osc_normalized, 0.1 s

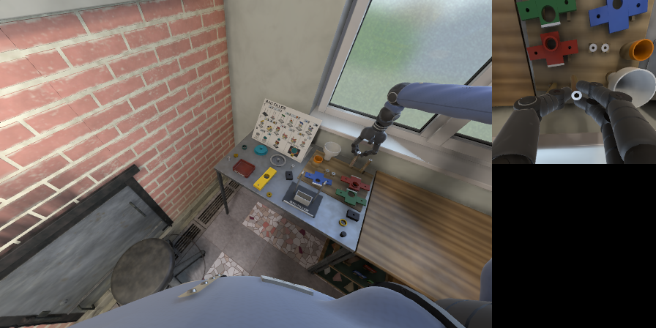R 829 -634 958, 1 0 -100, 63 78 0, 4, tips 0 -14 176, 15 13 178, -15 11 178. Base. Head 2 50. Camera 136 -7 1669, 64 3 -77, 4 -100 -1

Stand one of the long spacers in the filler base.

[-0.064, 0.112, 0.075, 0.005, -0.003, -0.017, 1.00, 0.000, 0.000, 0.000, 0.000, 0.000, 0.000, 0.000, 0.000, 0.000, 0.000, 0.000, 0.000, 0.000, 0.000]
